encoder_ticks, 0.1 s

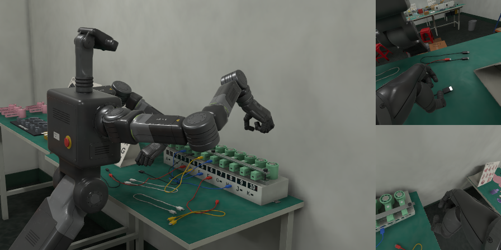R joints 112 76 -87 106 -108 90 -98, 472 -429 322, 14 26 -96, 65 -75 -11, 11, tips 18 28 107, 18 65 108, 7 44 74, -10 40 66, -21 40 60. L joints 92 20 -121 76 -59 98 64, 390 195 44, -6 40 -91, 99 12 -1, 14, tips 18 -27 107, 17 -67 108, 7 -44 74, -10 -40 66, -21 -39 60. Torso joints 296. Base. Camera -779 -1593 776, 60 76 -25, 78 -62 1
3319,2918,1062,3249,824,3073,928,11,18,28,107,18,65,108,7,44,74,-10,40,66,-21,40,60,3097,2275,668,2915,1371,3159,2778,14,18,-27,107,17,-67,108,7,-44,74,-10,-40,66,-21,-39,60,296,0,0,2048

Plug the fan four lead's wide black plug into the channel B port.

3319,2917,1062,3249,824,3073,928,11,18,28,107,18,65,108,7,44,74,-10,40,66,-21,40,59,3093,2274,667,2913,1365,3153,2773,14,18,-26,107,17,-67,108,7,-44,75,-10,-40,65,-22,-39,60,296,0,0,2048
